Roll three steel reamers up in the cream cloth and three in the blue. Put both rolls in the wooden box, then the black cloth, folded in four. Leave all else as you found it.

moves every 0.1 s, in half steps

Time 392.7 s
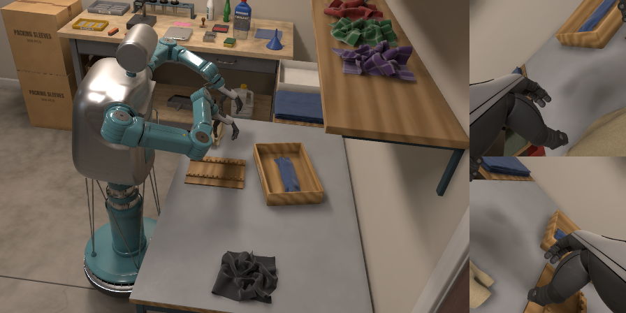C536 R508762646502600499600497494062t515508625i521585626m504585625e481725577 L514762702502600500401503511062t515492625i521415626m504415625e431706753

R448520553501504503500e494470555 L459520547501504503500
R456520548501502503500e487488551 L463520541501504503500
R462520542501502503500e483502543 L469520535
R473520533 L476520527
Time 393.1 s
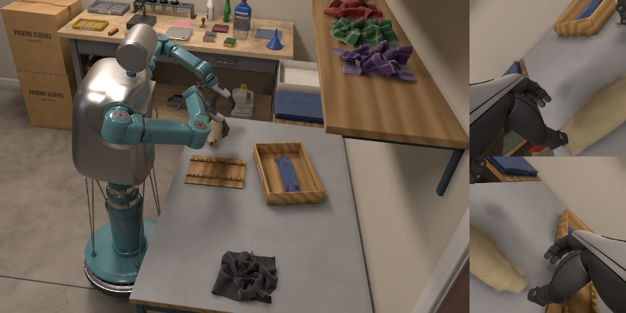C536 R496767658501600500600499491062t515508625i521585626m504585625e479722588 L504766713500600500401500514062t515492625i521415626m504415625e420701755

R482520522 L482520517
R491522515 L488522511500502500500
R494522510 L491524506
R496524507 L495526504
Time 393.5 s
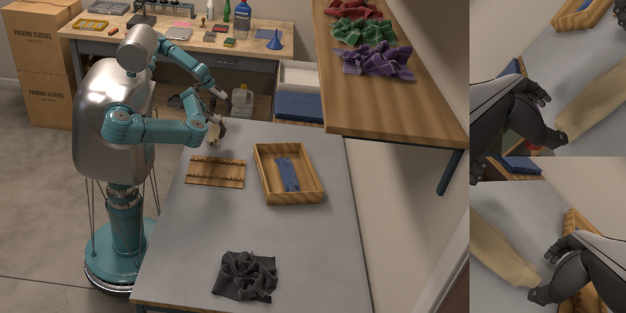C536 R494771662500600500600500491062t515508625i521585626m504585625e476724591 L501771716500600500401500515062t515492625i521415626m504415625e418700755

R497526505e489520503 L496526502
R500522504 L496520502
R499514502 L496514502
R500506500
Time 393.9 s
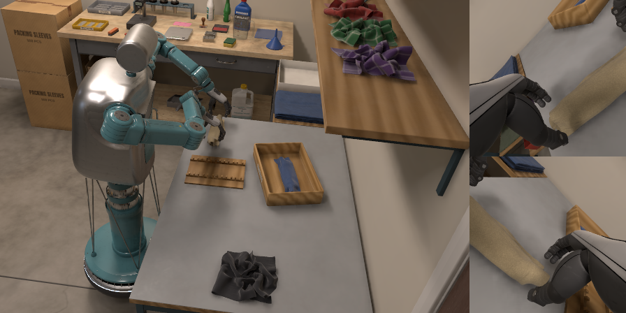C536 R493776663500600500600500491062t515508625i521585626m504585625e474727592 L501775716500600500401500515062t515492625i521415626m504415625e418700755

R500502500
hold
hold
R500504500 L500504500
R500508500 L501508498
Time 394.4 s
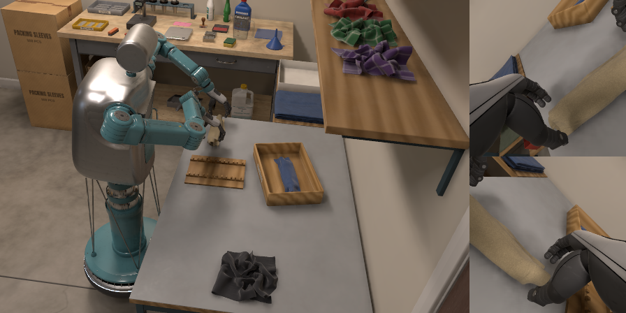C536 R493776663500600500600500491062t515508625i521585626m504585625e474727592 L500776716500600500401500515062t515492625i521415626m504415625e418700755

R501512498 L500514500
R501516498 L500518500
R502520497 L500520500
R504522498 L500520500
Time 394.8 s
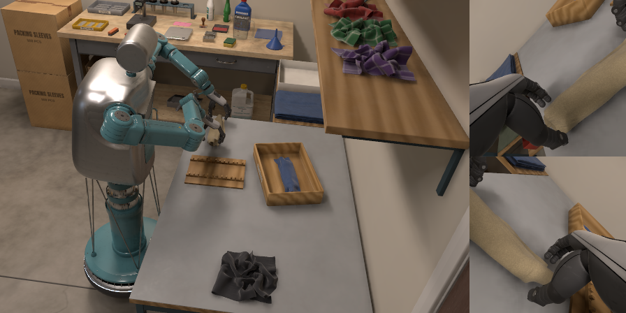C536 R493780663500600500600500491062t515508625i521585626m504585625e474729592 L500780716500600500401500515062t515492625i521415626m504415625e420702755

R503522499 L500520500
R500520500e491518499 L500520500
R501514498e492520497 L500516500
R501510498e492516497 L500510500
